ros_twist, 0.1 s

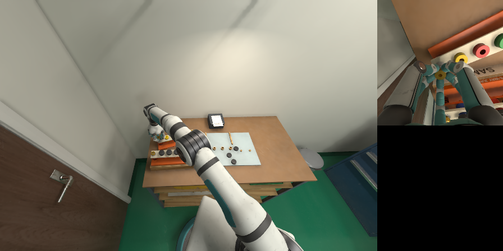R 445 628 960, -1 0 -100, -66 -75 0, 21, tips 0 -17 146, 17 -6 146, 11 15 146, -11 16 146, -17 -5 146. Base. Camera 14 221 1738, 60 25 -76, 39 -92 0

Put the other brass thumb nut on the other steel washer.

twist: {linear: {x: -0.002, y: -0.003, z: -0.005}, angular: {x: 0.00, y: 0.00, z: 0.00}}
gripper: {position: 0.006}
thumb: {thumb_x: 0.000, thumb_y: 0.000, thumb_z: 0.000}
index: {index_x: 0.000, index_y: 0.000, index_z: 0.000}
middle: {middle_x: 0.000, middle_y: 0.000, middle_z: 0.000}
ring: {ring_x: 0.000, ring_y: 0.000, ring_z: 0.000}
little: {little_x: 0.000, little_y: 0.000, little_z: 0.000}
cmd_vel: {linear: {x: 0.000, y: 0.000}, angular: {z: 0.00}}
